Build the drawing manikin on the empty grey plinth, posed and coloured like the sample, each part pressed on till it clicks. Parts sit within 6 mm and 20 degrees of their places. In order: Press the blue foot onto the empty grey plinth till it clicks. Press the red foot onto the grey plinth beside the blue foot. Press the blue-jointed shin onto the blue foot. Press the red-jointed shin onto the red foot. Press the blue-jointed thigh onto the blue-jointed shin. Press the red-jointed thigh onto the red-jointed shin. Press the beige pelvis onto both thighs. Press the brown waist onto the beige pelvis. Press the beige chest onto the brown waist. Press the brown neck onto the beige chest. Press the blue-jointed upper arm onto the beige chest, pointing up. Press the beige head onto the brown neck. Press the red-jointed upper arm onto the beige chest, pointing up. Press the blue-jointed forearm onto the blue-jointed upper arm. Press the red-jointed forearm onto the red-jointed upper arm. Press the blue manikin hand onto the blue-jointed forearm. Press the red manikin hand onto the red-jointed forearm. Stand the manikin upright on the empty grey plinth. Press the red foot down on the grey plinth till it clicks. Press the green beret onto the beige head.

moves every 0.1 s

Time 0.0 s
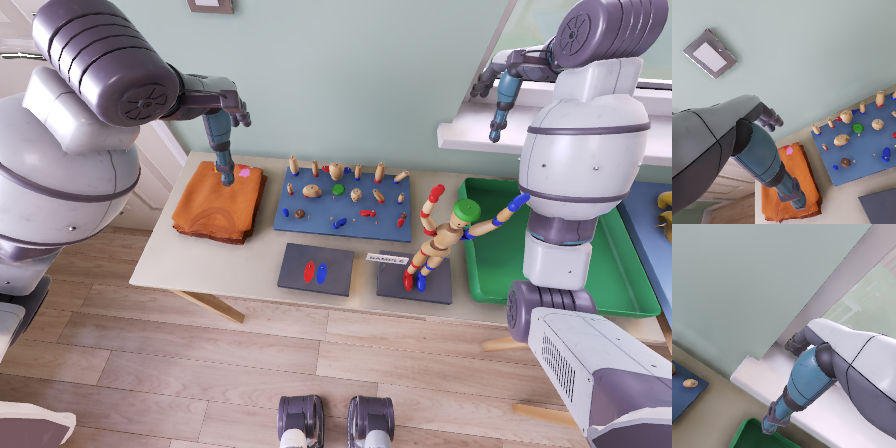C562 R590604375500600500502500600119t521486652i530630654m506630655e600629269 L457594339500600500499500400119t522514652i530370654m506370654e372605270

hold
R500496500 L500497500
R500489500e507488499 L500489501e504495500
R500479501501500500500e511476496 L500480501501500500500e507488498
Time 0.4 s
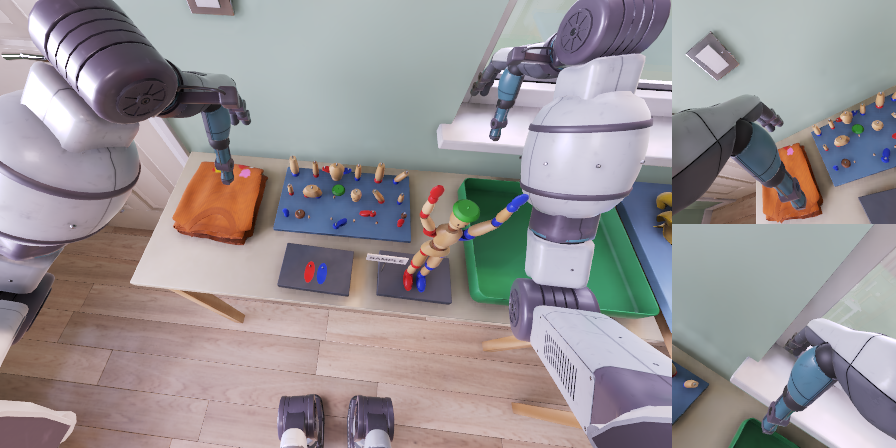C562 R590603375500600500502500600119t521486652i530630654m506630655e601630270 L457593340500600500499500400119t522514652i530370654m506370654e373606271

R501470501e512468496 L500472500e507480497
R500468500501500500500e510467498 L500469499501500500500e507478499
R500470500e508469497 L500471500e506477498
R500474501e506470495 L500474500e505477496
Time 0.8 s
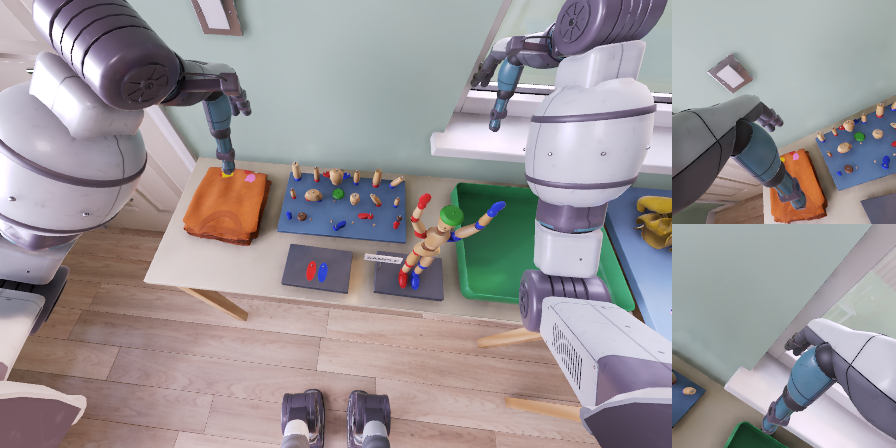C562 R590601380501600502502498600119t521486652i530630654m506630655e605626274 L457592344500600502499502400119t522514652i530370654m506370654e376607275

R500476500e505470494 L500476500e504476494
R500476500e505470493 L500476500e503475493
R500478499e504471491 L500478500e503476491
R500481499e504471490 L500481499e504477489
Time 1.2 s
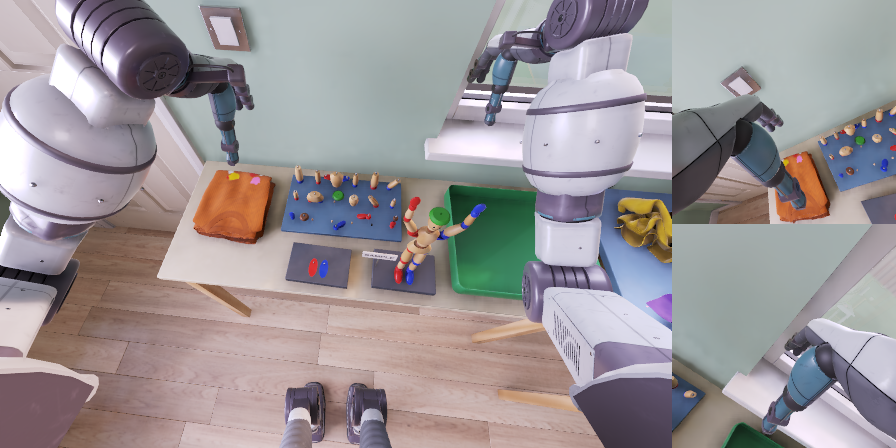C562 R590604387501600502502498600119t521486652i530630654m506630655e608627279 L457594352500600501499501400119t522514652i530370654m506370654e377610279

R500485499e504472488 L500484499e504479487
R500494499499500500500e503475485 L500492499499500500500e504482483
R499505499e503486487 L501502500e504493486
R500507499499500500500e503495493 L500505500499500500500e503500493
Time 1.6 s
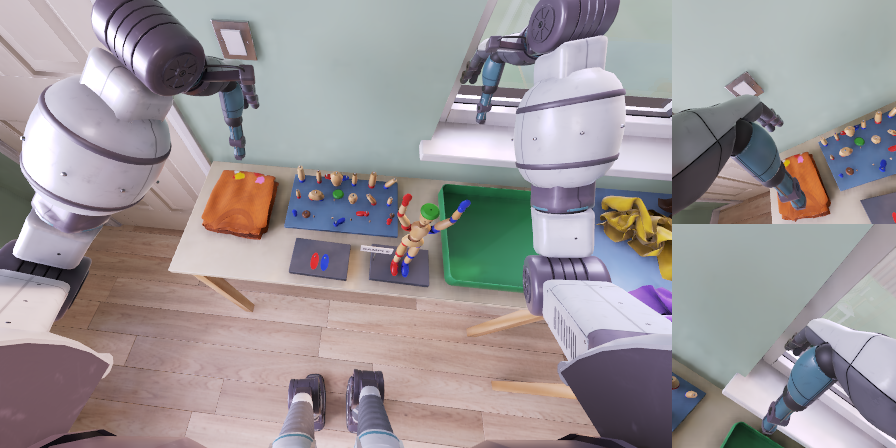C562 R590611395501600501502499600119t521486652i530630654m506630655e609626282 L457601359500600500499500400119t522514652i530370654m506370654e379612282

hold
hold
hold
L500499499
